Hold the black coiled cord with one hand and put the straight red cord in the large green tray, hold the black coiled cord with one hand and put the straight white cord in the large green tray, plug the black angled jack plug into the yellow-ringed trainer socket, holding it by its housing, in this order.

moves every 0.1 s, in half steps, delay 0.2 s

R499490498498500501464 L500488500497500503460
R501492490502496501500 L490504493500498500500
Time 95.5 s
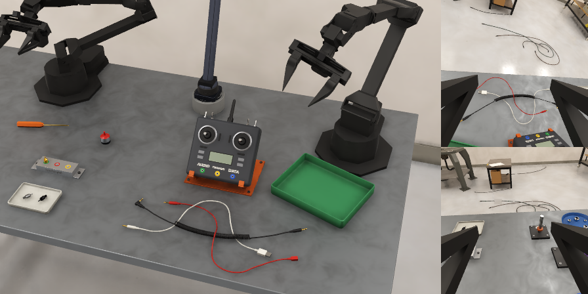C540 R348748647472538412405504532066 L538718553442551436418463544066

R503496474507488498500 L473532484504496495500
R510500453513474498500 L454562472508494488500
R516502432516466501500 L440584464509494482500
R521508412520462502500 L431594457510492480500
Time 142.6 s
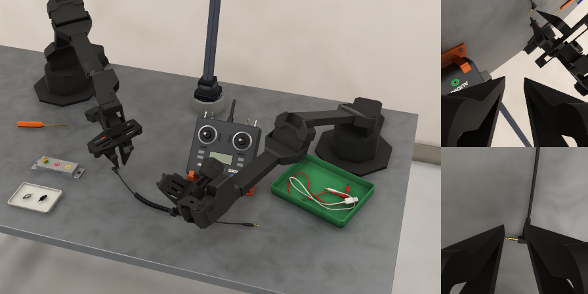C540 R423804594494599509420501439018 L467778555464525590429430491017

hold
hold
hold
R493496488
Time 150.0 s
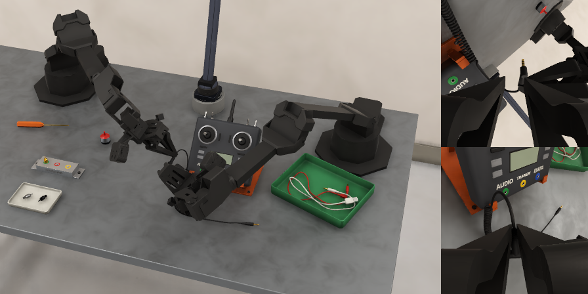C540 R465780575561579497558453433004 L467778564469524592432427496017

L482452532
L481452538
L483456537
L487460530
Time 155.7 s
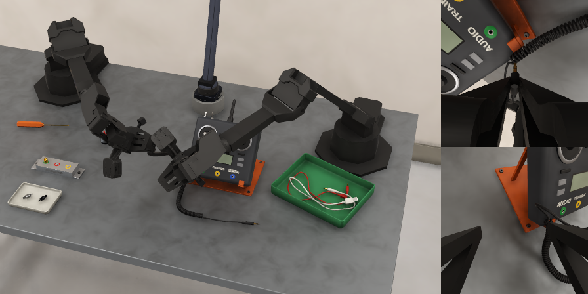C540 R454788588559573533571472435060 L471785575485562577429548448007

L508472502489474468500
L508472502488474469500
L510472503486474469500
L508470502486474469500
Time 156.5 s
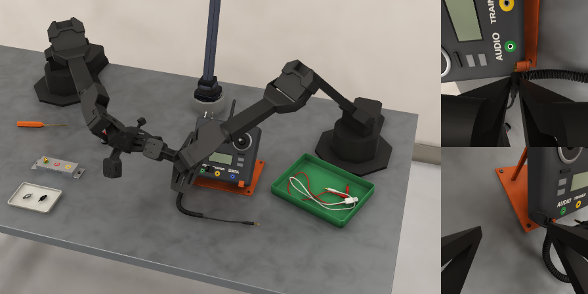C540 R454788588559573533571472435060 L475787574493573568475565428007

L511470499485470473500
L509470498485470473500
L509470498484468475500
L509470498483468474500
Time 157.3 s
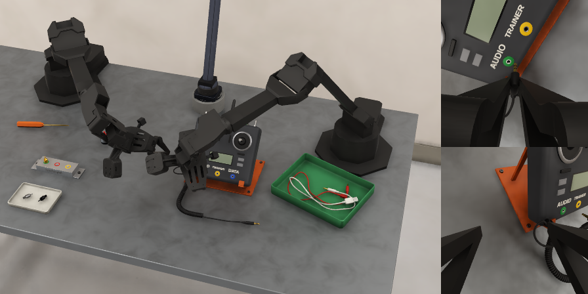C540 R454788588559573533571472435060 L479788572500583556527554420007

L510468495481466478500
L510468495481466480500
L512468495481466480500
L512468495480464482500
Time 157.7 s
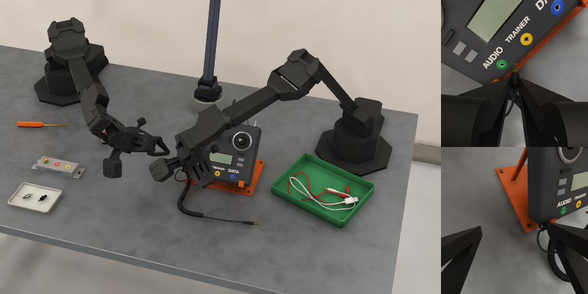C540 R454788588559573533571472435060 L481788571504587550551541425007

L510468495478464481500
L510468495478464483500
L508468494478464483500
L509466492477462485500
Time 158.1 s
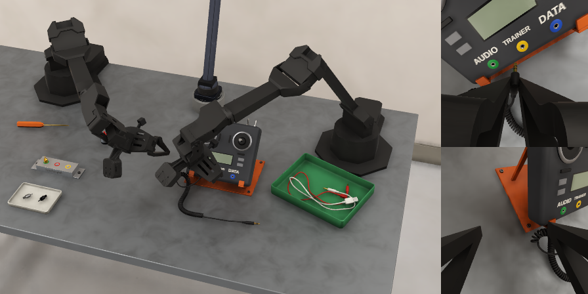C540 R454788588559573533571472435060 L484788570508590543571525435007

L509466490477462485500
L511466491477462487500
L511466491477462487500
L511466491476462489500
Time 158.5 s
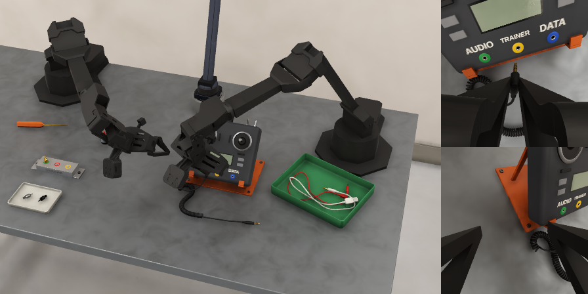C540 R454788588559573533571472435060 L486788569511593535586509450007

L511466491476462489500
L510468495478466489500
L508474500481472492500
L506482508487482496500
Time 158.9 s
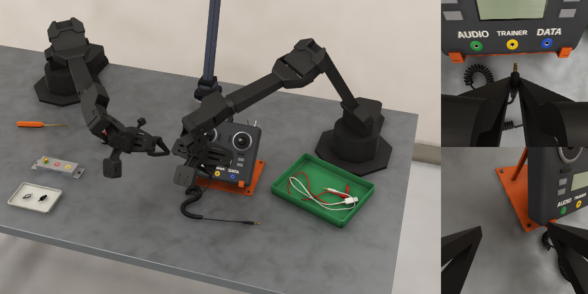C540 R454788588559573533571472435060 L488787567514595528595494470007

L504488516491490502500
L501488517
L500482513
hold
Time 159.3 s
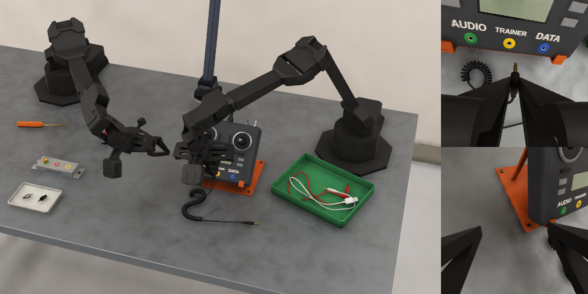C540 R454788588559573533571472435060 L490789568517596524597488481007

hold
hold
L489474509497496510500
L485476514496492513500
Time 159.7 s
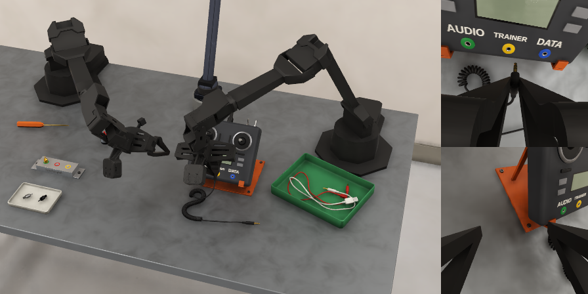C540 R454788588559573533571472435060 L490790569517596524597488481007

L488478513497490516500
L493478510497490516500
L495478509
L497478510497496510500
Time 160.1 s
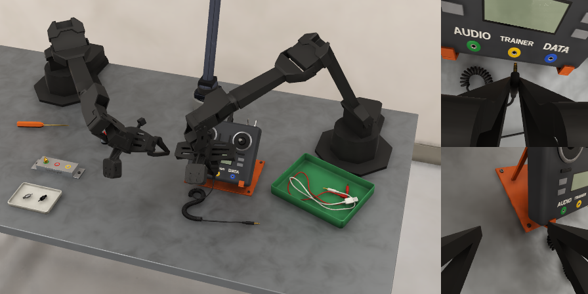C540 R454788588559573533571472435060 L489790571512596525598491485007

L496478507
L496476507
hold
hold
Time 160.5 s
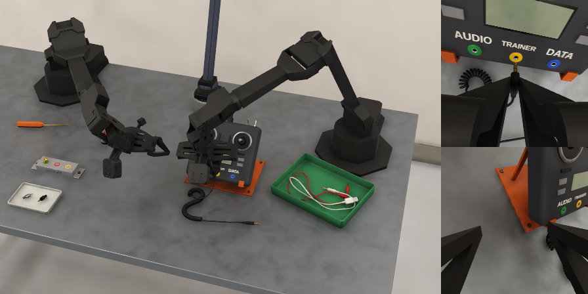C540 R454788588559573533571472435060 L490791571511596525599493486007

hold
hold
hold
L493474504
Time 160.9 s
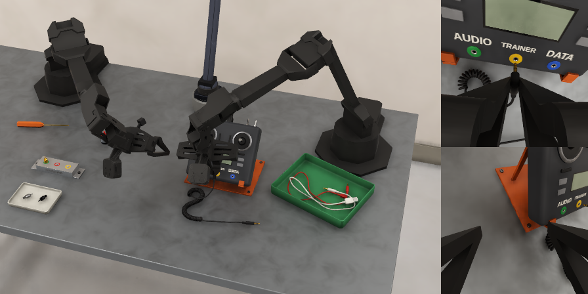C540 R454788588559573533571472435060 L490791572511596525599493486007

L494474505
L494476505
hold
L494474505
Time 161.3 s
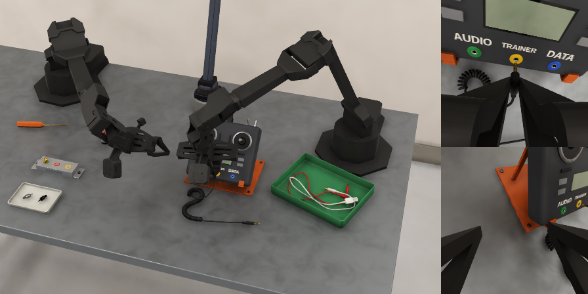C540 R454788588559573533571472435060 L490792572511596525599493486007

L494474507496502507500
L494476507
L494476507
L496476505
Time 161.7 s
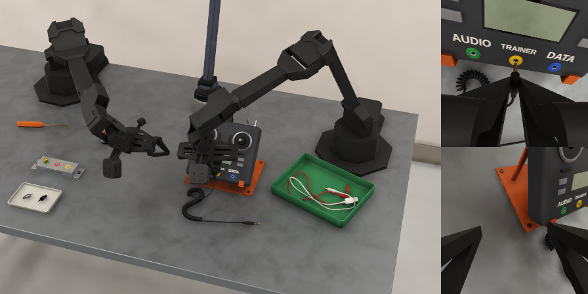C540 R454788588559573533571472435060 L490792572511596525599493486007

hold
L496474505
L496476507
L495478509498502506500
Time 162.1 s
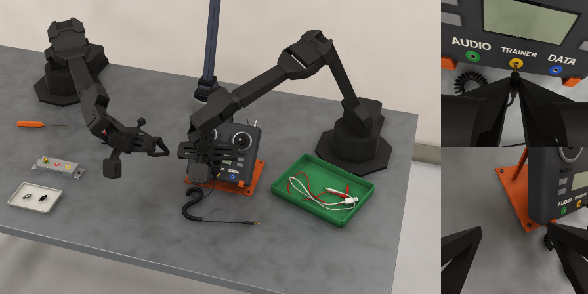C540 R454788588559573533571473435060 L490792573511596525599493486007

hold
hold
L495480511
L496482515
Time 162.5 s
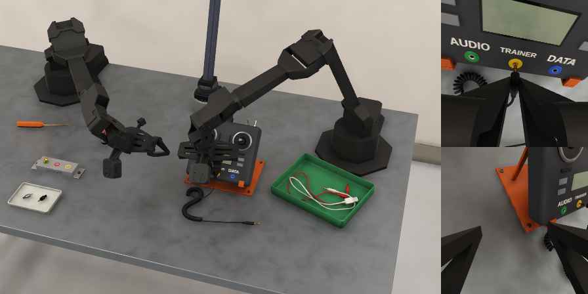C540 R454788588559573533571473435060 L490793573510596524599493486007

L496488522499504504500
L496492528499506502500
L498496535500506500500
L498500541502508499500
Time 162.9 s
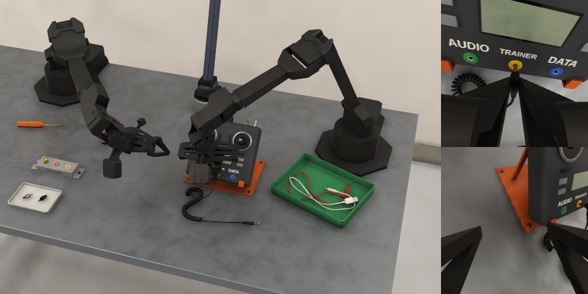C540 R454788588559573534571473435060 L490793573510596524599493486007

L498500541
hold
hold
L498500537
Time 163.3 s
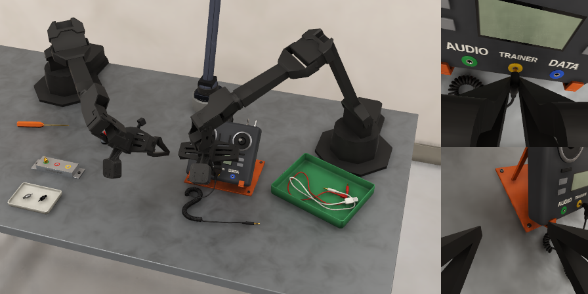C540 R454788588559573534571473435060 L490794574510597524599493486007

L498504537503508497500
L499508546506510493500
L500512556507512492500
L500516563509514490500
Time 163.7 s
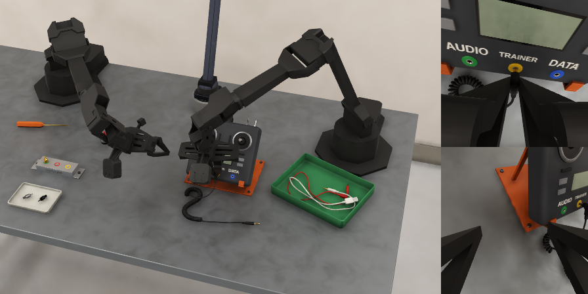C540 R454788588559573534571473435060 L490794574510597523599493486007

L501518567
L501522573510516488500
L503522576
L504524580512516487500
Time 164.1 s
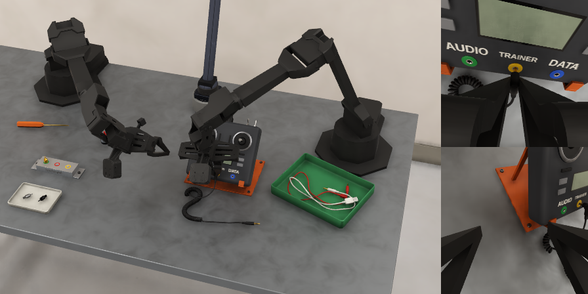C540 R454788588559573534571473435060 L490794574510597523599493485007

L502522578
hold
L501516573
L499506554508510494500
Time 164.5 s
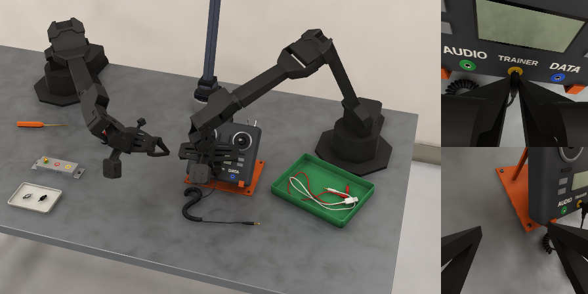C540 R454788588559573534571473435060 L491795575512596524598491484007

L496496536504508499500
L494488519501504502500
L494482505499502504500
L493480502498500506500
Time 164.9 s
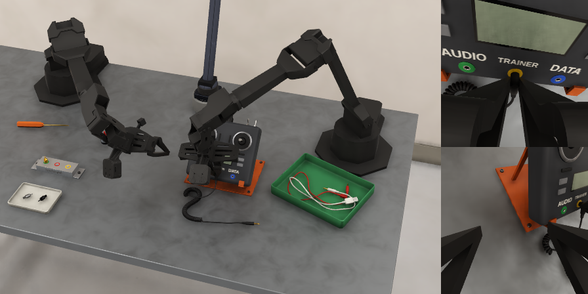C540 R454788588559573534571473435060 L491795575512596524598491484007

hold
hold
L494478492
L494476484496498507500
L495476482
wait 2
L495480490496500505500
L494484498499500504523
L496486501499502504500
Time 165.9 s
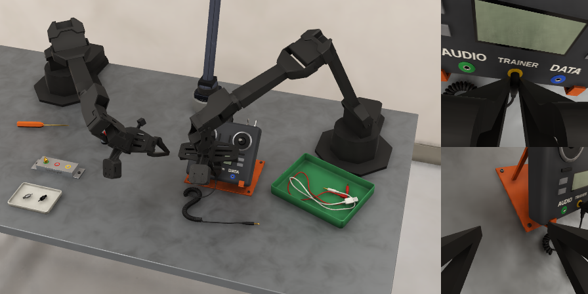C540 R454788588559573534571473435060 L491795575512596524598491484007

hold
hold
hold
hold
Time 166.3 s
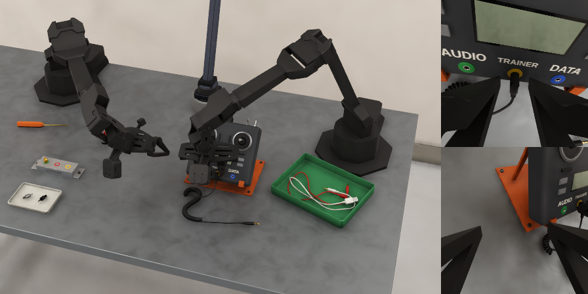C540 R454788588559573534571473435060 L491795575512596524598491484030

L494480498
L490456491496500505500
L491426481495498509510
L507406475
L533394472495498509500
L558392473
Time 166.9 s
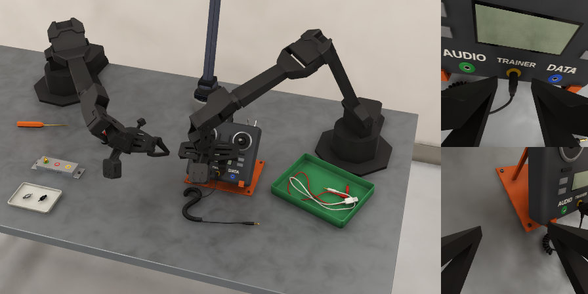C540 R454788588559573534571473435060 L491792575513596524598491484039

L569402478
L567420486496500505500
L553440490497502503500
L535456496
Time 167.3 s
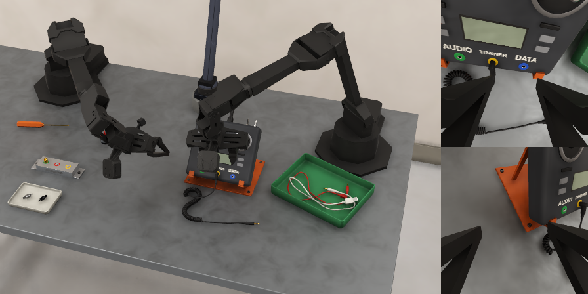C540 R454788588559573534571473435060 L499779571511597524599492485040

hold
hold
hold
hold
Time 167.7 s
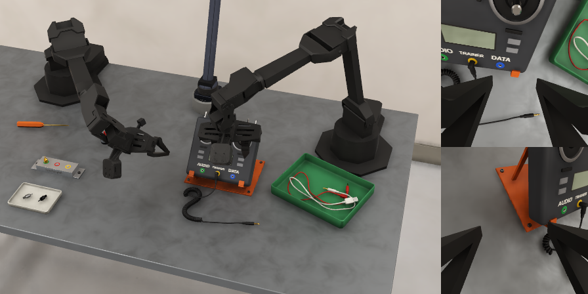C540 R454788588559573534571473435060 L504776571512596523598491484040

hold
hold
hold
hold
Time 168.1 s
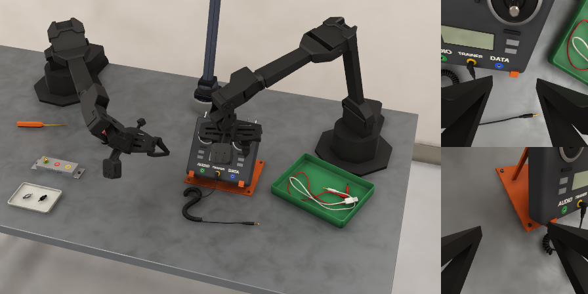C540 R454788588559573534571473435060 L504776571512596523598491484040

hold
hold
hold
hold
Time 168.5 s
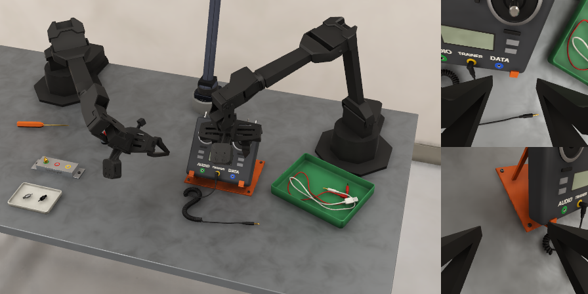C540 R454788588559573534571473435060 L504776571512596523598491484040

done
